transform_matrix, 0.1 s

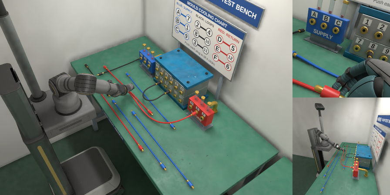R 428 -1 59, 10 48 -87, 100 -3 9, 12, tips 13 28 104, 20 53 105, 5 52 105. Base. Camera -92 -1039 1190, 37 59 -72, 84 -54 0
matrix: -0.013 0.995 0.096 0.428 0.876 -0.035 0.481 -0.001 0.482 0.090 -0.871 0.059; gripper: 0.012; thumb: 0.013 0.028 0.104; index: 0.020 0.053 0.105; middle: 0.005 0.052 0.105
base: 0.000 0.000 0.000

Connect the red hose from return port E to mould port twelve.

matrix: 0.168 0.974 0.155 0.443 0.860 -0.221 0.460 -0.028 0.482 0.056 -0.874 0.070; gripper: 0.000; thumb: 0.014 0.038 0.101; index: 0.019 0.047 0.103; middle: 0.005 0.047 0.104
